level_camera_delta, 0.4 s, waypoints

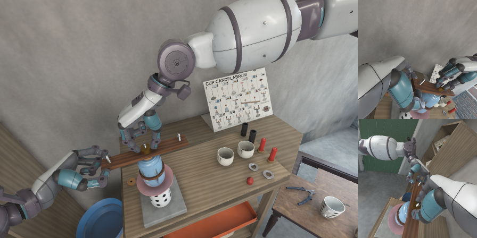R -130 327 329, 0 100 -3, -99 -1 -17, 12, tips 21 36 153, 23 82 155, 9 55 79. L -234 362 294, 88 37 31, 33 0 -94, 20, tips 25 -30 133, 26 -85 135, 9 -56 79. Camera 652, -6 59 80, 100 10 0

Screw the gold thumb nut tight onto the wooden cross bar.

R501500500500557499488t501508499i501491498m500501499 L500499500500501501485t501491497i502511496m500500500
